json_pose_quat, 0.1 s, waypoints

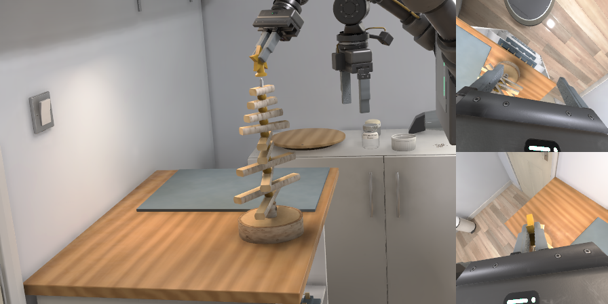R 554 207 431, 41 57 -71, 81 -59 0, 12. L 342 260 322, 0 0 -100, -34 94 0, 110. Base. Camera 303 1804 611, 21 -95 -24, -98 -19 -8
{"right": {"position": [0.554, 0.207, 0.431], "rotation": [0.174, -0.823, -0.419, -0.341], "gripper": 0.012}, "left": {"position": [0.342, 0.260, 0.322], "rotation": [0.001, -0.174, 0.985, -0.002], "gripper": 0.110}, "base": [0.000, 0.000, 0.000]}

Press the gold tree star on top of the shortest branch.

{"right": {"position": [0.555, 0.208, 0.418], "gripper": 0.000}, "left": {"position": [0.342, 0.258, 0.322]}, "base": [-0.001, 0.000, 0.000]}
